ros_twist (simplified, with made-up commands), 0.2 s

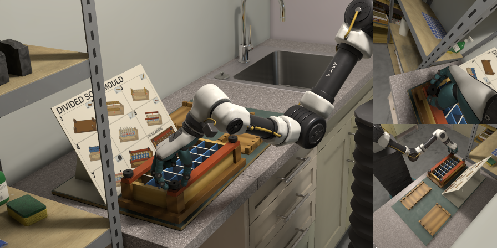R 571 -361 113, -1 0 -100, 79 -61 0, 31, tips 15 24 125, 24 69 125, 7 70 126, -10 40 64, -22 39 58. Base. Camera 1407 628 815, -62 -68 -39, -73 69 -6

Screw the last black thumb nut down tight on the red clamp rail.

twist: {linear: {x: 0.004, y: -0.002, z: 0.002}, angular: {x: -0.02, y: 0.01, z: 2.07}}
gripper: {position: 0.031}
thumb: {thumb_x: 0.000, thumb_y: 0.000, thumb_z: 0.000}
index: {index_x: 0.000, index_y: 0.000, index_z: 0.000}
middle: {middle_x: 0.000, middle_y: 0.000, middle_z: 0.000}
ring: {ring_x: 0.000, ring_y: 0.000, ring_z: 0.000}
little: {little_x: 0.000, little_y: 0.000, little_z: 0.000}
cmd_vel: {linear: {x: 0.000, y: 0.000}, angular: {z: 0.00}}
